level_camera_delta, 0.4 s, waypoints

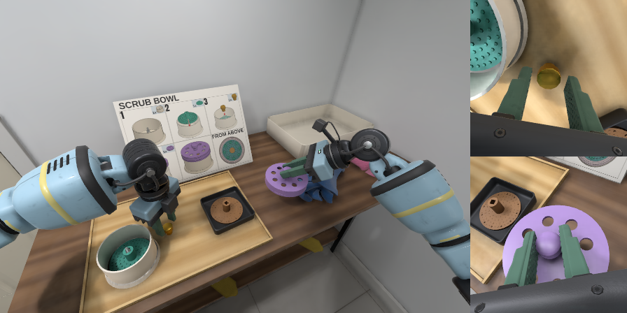R 145 373 428, -72 62 31, 39 -1 92, 24. L -180 454 311, 0 100 0, 37 0 93, 37. Base. Camera 1302, 0 60 80, 100 0 0

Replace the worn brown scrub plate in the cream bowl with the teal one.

R500500500500500500477 L500515501500500500500 B500500500
